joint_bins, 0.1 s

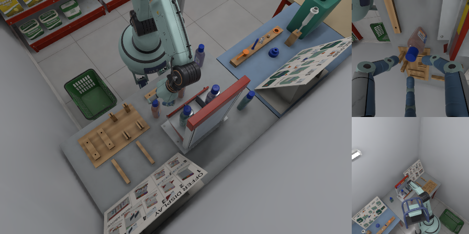R joints 1 7 105 -21 74 29, 356 -97 196, -26 -35 -90, 91 -39 -11, 52, tips 0 -34 146, 30 17 146, -29 17 146. Torso joints 185. Base. Camera 726 -189 975, -31 15 -94, 41 91 1

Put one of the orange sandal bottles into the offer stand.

129 130 130 127 124 129 93 128 128 128 128 128 128 128 128 128 128 128 128 128
